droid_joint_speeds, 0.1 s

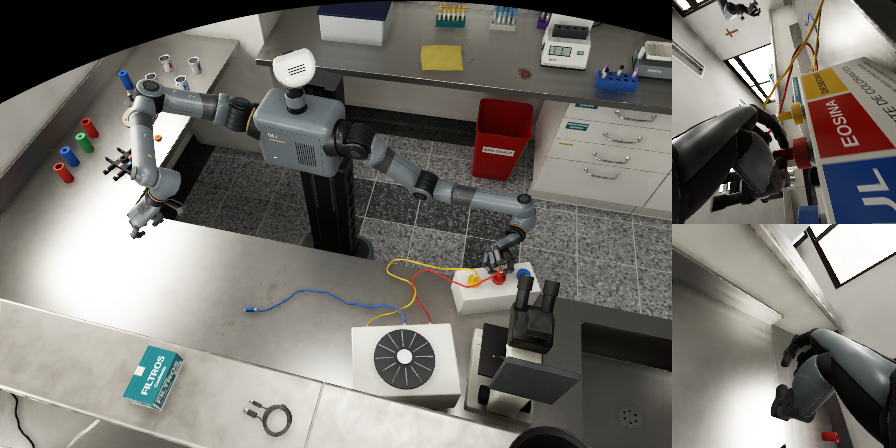R joints 116 86 -105 104 -109 86 -114, 555 -333 295, -10 -28 -95, 84 -54 7, 15, tips 17 24 108, 26 68 109, 6 44 75, -13 40 67. L joints -8 46 80 61 105 -98 -140, 297 763 160, 91 31 -28, -39 86 -31, 3, tips 13 -32 107, 25 -58 110, 6 -45 63, -14 -43 57. Torso joints 743. Base. Camera 1136 611 1520, -52 -25 -82, -34 94 -7

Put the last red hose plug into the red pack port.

[0.00, 0.00, 0.00, 0.01, 0.00, 0.01, 0.00, 0.84, 0.000, 0.000, 0.000, 0.000, 0.000, 0.000, 0.000, 0.000, 0.000, 0.000, 0.000, 0.000, 0.00, 0.01, 0.00, -0.03, 0.00, 0.00, -0.01, 0.89, 0.010, 0.033, 0.005, 0.005, -0.051, -0.005, 0.000, 0.005, 0.025, 0.001, 0.005, 0.025, 0.001, 0.000, 0.000, 0.00]
